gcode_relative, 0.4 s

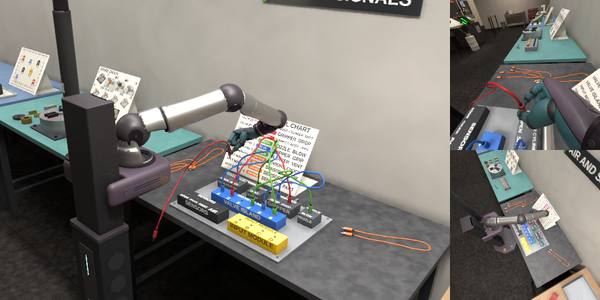R 539 -15 983, -69 9 -72, 12 99 0, 2, tips 16 36 124, 16 60 126, 6 45 62, -10 44 55, -22 42 51. Base. Camera -746 -1130 1726, 68 61 -40, 67 -74 2

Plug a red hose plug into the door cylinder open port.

G91 G1 X-0.1 Y-0.2 Z-56.6 A0.0 B0.4 C0.1 S0.0
M100 (thumb) 0.1 1.2 0.0
